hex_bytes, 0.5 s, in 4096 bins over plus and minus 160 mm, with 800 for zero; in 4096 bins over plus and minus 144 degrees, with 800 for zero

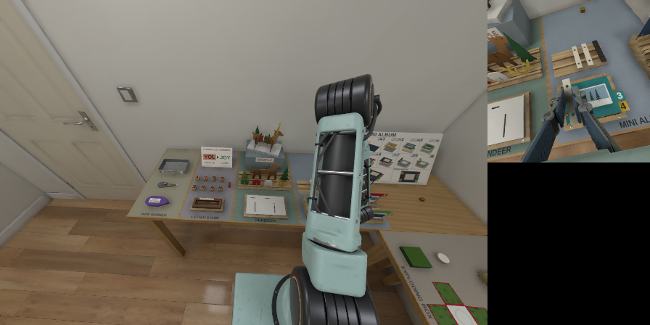R 350 675 422, 3 77 64, 100 0 -5, 15. Base. Camera 780, 0 71 71, 100 0 0

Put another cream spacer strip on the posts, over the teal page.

8087748307F38007FFEF3800800800
